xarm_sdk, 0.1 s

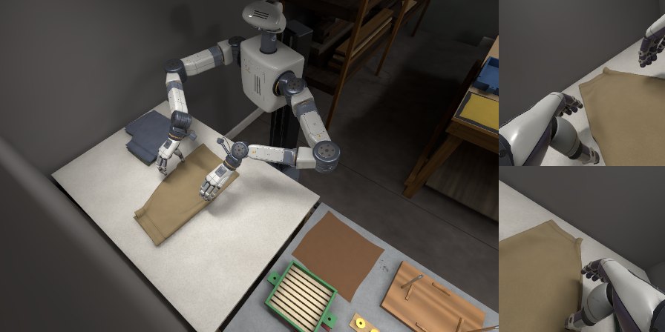R 643 77 77, 5 12 -99, 98 17 7, 86, tips 15 -4 125, 21 98 125, 4 97 126, -13 98 122, -28 98 106. L 569 289 87, 26 -10 -96, -95 -17 -24, 86, tips 14 4 125, 21 -98 126, 4 -97 126, -13 -98 122, -28 -97 106. Base. Camera 792 897 1061, -35 -50 -80, -81 59 -2
right.set_servo_cartesian([643.0, 76.9, 77.5, 176.2, -6.3, 100.2])
right.set_gripper_position(764)
right.move_thumb(14.7, -3.7, 124.8)
right.move_index(21.3, 97.9, 125.4)
right.move_middle(3.7, 97.4, 125.6)
right.move_ring(-12.8, 97.9, 121.8)
right.move_little(-27.9, 98.2, 105.6)
left.set_servo_cartesian([568.8, 288.6, 87.5, -165.8, -8.0, -81.8])
left.set_gripper_position(764)
left.move_thumb(14.5, 3.7, 124.9)
left.move_index(21.3, -97.8, 125.9)
left.move_middle(3.5, -97.5, 125.5)
left.move_ring(-12.5, -98.0, 121.7)
left.move_little(-27.5, -97.3, 106.0)
base.move(0.0, 0.0, 0.0)

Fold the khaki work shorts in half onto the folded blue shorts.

right.set_servo_cartesian([643.0, 76.9, 76.0, 176.2, -6.3, 100.2])
right.move_thumb(14.8, -3.7, 124.8)
right.move_middle(3.7, 98.0, 125.5)
right.move_ring(-12.7, 98.5, 121.7)
right.move_little(-28.1, 98.0, 105.8)
left.set_servo_cartesian([572.1, 287.7, 85.5, -166.1, -8.1, -81.7])
left.set_gripper_position(763)
left.move_thumb(14.5, 3.6, 124.9)
left.move_index(21.2, -97.8, 126.0)
left.move_middle(3.6, -97.7, 125.5)
left.move_ring(-12.5, -98.2, 121.6)
left.move_little(-27.8, -98.6, 105.1)
base.move(0.1, 0.0, 0.0)
